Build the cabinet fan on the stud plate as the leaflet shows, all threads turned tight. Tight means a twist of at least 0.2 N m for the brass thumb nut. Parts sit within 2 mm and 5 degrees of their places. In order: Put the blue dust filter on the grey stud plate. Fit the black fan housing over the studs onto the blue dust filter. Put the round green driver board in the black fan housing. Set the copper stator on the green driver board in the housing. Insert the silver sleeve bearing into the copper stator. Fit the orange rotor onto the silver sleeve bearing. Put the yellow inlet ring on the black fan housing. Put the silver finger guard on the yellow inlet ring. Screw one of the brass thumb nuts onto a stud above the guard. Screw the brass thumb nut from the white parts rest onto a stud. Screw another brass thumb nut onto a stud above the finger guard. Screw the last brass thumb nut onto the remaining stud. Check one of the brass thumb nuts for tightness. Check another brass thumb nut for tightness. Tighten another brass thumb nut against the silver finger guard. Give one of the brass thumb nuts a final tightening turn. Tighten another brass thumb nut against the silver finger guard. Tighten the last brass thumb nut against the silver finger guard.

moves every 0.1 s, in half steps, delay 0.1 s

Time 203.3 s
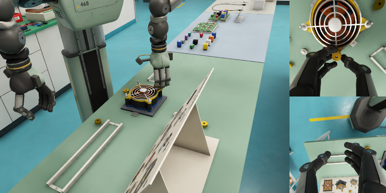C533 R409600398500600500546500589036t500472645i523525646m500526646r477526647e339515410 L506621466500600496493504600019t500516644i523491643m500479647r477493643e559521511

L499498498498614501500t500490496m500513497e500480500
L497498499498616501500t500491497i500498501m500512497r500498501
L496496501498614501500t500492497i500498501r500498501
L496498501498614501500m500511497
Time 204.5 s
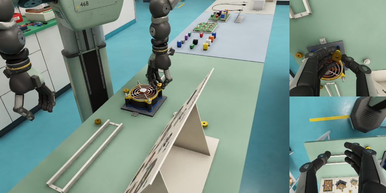C533 R408600398500600500546500589036t500472645i523525646m500526646r477526647e339515410 L506621464498600503562504422020t500517645i523488645m500479647r477489645e554508505

L500498506500614500500e479470480
L502498506497614499500
L502498506497614499500t500491497
L502498506497614499500
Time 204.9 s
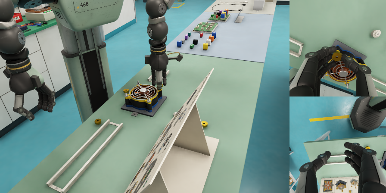C533 R408600398500600500546500589036t500472645i523525646m500526646r477526647e339515410 L506622465500600504483504402020t500517645i523488645m500480647r477490645e549503501

L504498505497614499500m500511497e491490493
L503498503497614499500t500491497
L503498503497616499500
L504498500497614499500t500492497i500499500r500499500e511514506
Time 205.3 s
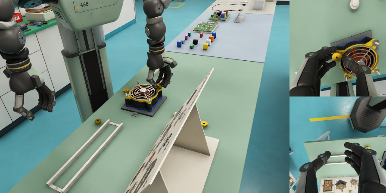C533 R409600398500600500546500589036t500472645i523525646m500526646r477526647e339515410 L505622465503600502415504447020t500517645i523488645m500480647r477490645e547500499

L504498500497614499500m500510497e520530513
L504498500497614499500
L504498499497616499500
L503498501497614499500
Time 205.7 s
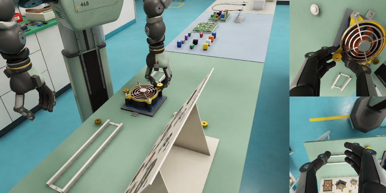C533 R409600398500600500546500589036t500472645i523525646m500526646r477526647e339515410 L506622465504600499404504529019t500518645i523487645m500481647r477489645e549502501

L503498501498608501500t500491497
L503498501498566501500t500490497i500501500r500501500
L503498501498526501500
hold
